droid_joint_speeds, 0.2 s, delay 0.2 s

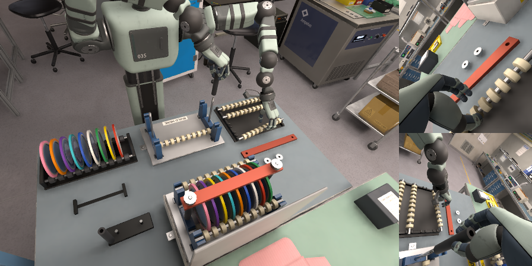R joints 145 -2 74 103 39 -13 -10, 375 173 293, -5 8 -100, 72 70 2, 11, tips 12 26 104, 20 49 105, 5 50 105, -8 36 47. L joints 137 72 21 112 34 19 -56, 477 399 52, 0 0 -100, -99 -11 0, 32, tips 12 -17 104, 20 -61 105, 5 -61 105, -8 -33 55. Torso joints 766. Base. Camera 900 -179 734, -54 32 -77, 41 91 9

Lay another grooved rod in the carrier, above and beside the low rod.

[-0.04, -0.01, -0.02, 0.07, -0.03, 0.11, 0.03, 1.00, 0.000, 0.000, 0.000, 0.000, 0.000, 0.000, 0.000, 0.000, 0.000, 0.000, 0.000, 0.000, 0.00, 0.00, 0.00, 0.00, 0.00, 0.00, 0.00, 0.61, 0.000, 0.000, 0.000, 0.000, 0.000, 0.000, 0.000, 0.000, 0.000, 0.000, 0.000, 0.000, 0.000, 0.000, 0.000, 0.00]
